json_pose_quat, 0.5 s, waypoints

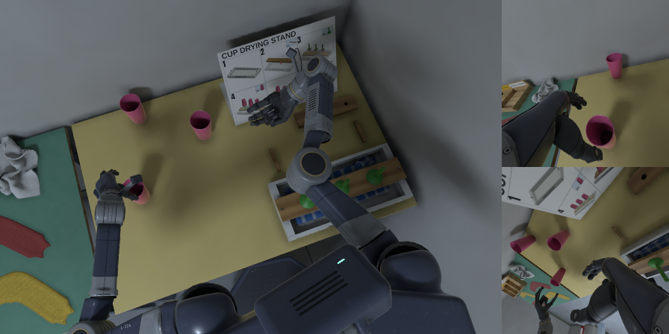R 600 12 1115, -23 97 -9, 4 -9 -100, 68, tips 15 5 125, 24 88 125, 6 88 126, -10 40 66, -22 39 60. L 501 441 984, 13 -19 -97, -83 -56 0, 88, tips 15 4 124, 23 -98 125, 6 -98 125, -10 -40 66, -21 -39 59. Base. Camera 107 113 2173, 30 -6 -95, -20 -98 0
{"right": {"position": [0.600, 0.012, 1.115], "rotation": [0.669, -0.734, -0.092, 0.074], "gripper": 0.068, "thumb": [0.015, 0.005, 0.125], "index": [0.024, 0.088, 0.125], "middle": [0.006, 0.088, 0.126], "ring": [-0.010, 0.040, 0.066], "little": [-0.022, 0.039, 0.060]}, "left": {"position": [0.501, 0.441, 0.984], "rotation": [0.054, 0.876, -0.468, 0.104], "gripper": 0.088, "thumb": [0.015, 0.004, 0.124], "index": [0.023, -0.098, 0.125], "middle": [0.006, -0.098, 0.125], "ring": [-0.010, -0.040, 0.066], "little": [-0.021, -0.039, 0.059]}, "base": [0.000, 0.000, 0.000]}

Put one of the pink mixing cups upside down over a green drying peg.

{"right": {"position": [0.617, 0.024, 1.123], "rotation": [0.708, -0.701, -0.040, 0.076], "thumb": [0.015, 0.004, 0.125], "ring": [-0.010, 0.041, 0.065], "little": [-0.021, 0.040, 0.059]}, "left": {"middle": [0.006, -0.099, 0.125], "little": [-0.021, -0.039, 0.060]}}
